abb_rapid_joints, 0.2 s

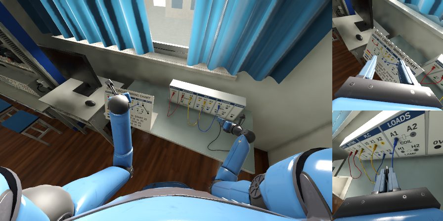R joints 41 1 103 -132 69 -31, 537 -413 155, 83 19 -52, -3 -92 -38, 11. L joints -9 16 134 156 98 14, 574 226 382, 77 28 -57, 34 -94 0, 60. Torso joints 708. Base. Camera 105 -4 847, 61 -3 -79, -5 -100 0
T_ROB_R: MoveAbsJ [41.4,1.2,102.7,-131.9,68.8,-31.2], vmax, fine, tool0;
T_ROB_R: g_MoveTo 10.6;
T_ROB_L: MoveAbsJ [-9.2,15.9,134.0,156.3,97.8,14.3], vmax, fine, tool0;
T_ROB_L: g_MoveTo 59.9;
Set_torso [708.4];
Set_base [0.0,0.0,0.0];

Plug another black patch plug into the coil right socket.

T_ROB_R: MoveAbsJ [40.8,2.3,101.1,-135.7,62.3,-22.2], vmax, fine, tool0;
T_ROB_R: g_MoveTo 0.0;
Set_base [-0.1,-0.1,0.0];
